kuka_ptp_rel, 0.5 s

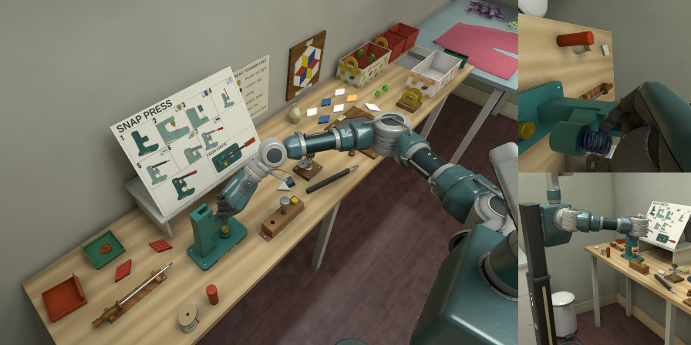R joints 80 37 -88 84 112 -39 -93, 643 5 985, 60 23 -77, -36 93 0, 16, tips 15 26 124, 15 68 126, 7 45 63, -10 43 56, -22 42 51. Torso joints 724. Base. Camera 229 399 1771, 39 -54 -75, -80 -60 1

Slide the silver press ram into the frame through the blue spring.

PTP_REL {A1 3.99, A2 3.92, A3 -1.88, A4 6.42, A5 -0.16, A6 0.25, A7 4.24}
GRIP(21.2)
SET_thumb({thumb_x 0.0, thumb_y -1.7, thumb_z 0.0})
SET_index({index_x 0.0, index_y 1.8, index_z 0.0})
SET_middle({middle_x 0.0, middle_y -0.5, middle_z 9.4})
SET_ring({ring_x 0.2, ring_y -1.6, ring_z 6.4})
SET_little({little_x 0.3, little_y -1.2, little_z 4.7})
